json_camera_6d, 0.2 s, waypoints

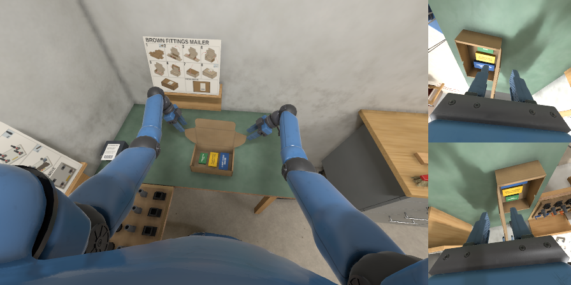R 195 -46 884, -63 41 67, -13 79 -60, 43. L -176 -91 907, 43 59 68, 13 -79 60, 44. Base. Head 8 55. Camera 916, 0 -57 -82
{"right": {"position": [0.195, -0.046, 0.884], "rotation": [0.769, 0.460, 0.444, -0.126, 0.790, -0.600], "gripper": 0.043}, "left": {"position": [-0.176, -0.091, 0.907], "rotation": [-0.891, 0.168, 0.421, 0.135, -0.789, 0.600], "gripper": 0.044}, "base": [0.000, 0.000, 0.000], "head": [0.141, 0.960]}

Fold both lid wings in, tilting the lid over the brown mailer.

{"right": {"position": [0.178, -0.033, 0.901], "rotation": [0.768, 0.462, 0.444, -0.130, 0.790, -0.599], "gripper": 0.024}, "left": {"position": [-0.162, -0.073, 0.926], "rotation": [-0.896, 0.175, 0.409, 0.121, -0.788, 0.603], "gripper": 0.024}, "base": [0.000, 0.000, 0.000], "head": [0.139, 0.960]}
